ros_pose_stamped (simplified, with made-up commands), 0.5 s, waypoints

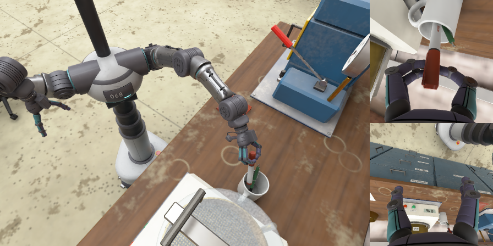R 240 -200 224, 13 13 -98, -71 71 0, 83, tips 0 -50 96, 8 49 97, -8 49 97. L 583 282 165, 81 5 -58, -21 96 -21, 10, tips 0 13 84, 8 -11 85, -8 -6 84. Camera 709 -7 738, -49 24 -84, 43 90 1
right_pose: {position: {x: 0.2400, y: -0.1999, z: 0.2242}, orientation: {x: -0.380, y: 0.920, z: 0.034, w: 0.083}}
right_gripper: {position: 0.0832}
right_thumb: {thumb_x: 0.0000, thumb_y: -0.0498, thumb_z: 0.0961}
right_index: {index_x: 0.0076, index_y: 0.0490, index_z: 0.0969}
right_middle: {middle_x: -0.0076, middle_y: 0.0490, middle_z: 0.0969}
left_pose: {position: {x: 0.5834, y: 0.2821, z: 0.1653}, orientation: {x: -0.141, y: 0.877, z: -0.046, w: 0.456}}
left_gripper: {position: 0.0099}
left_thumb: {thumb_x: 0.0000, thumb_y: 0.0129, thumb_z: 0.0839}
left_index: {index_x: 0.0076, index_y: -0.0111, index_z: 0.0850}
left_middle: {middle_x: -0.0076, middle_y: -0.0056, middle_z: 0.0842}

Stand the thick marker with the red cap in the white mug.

right_pose: {position: {x: 0.2400, y: -0.1997, z: 0.2242}, orientation: {x: -0.380, y: 0.920, z: 0.034, w: 0.083}}
left_pose: {position: {x: 0.6044, y: 0.2788, z: 0.1123}, orientation: {x: -0.141, y: 0.877, z: -0.046, w: 0.457}}
left_gripper: {position: 0.0084}
left_middle: {middle_x: -0.0076, middle_y: -0.0054, middle_z: 0.0833}
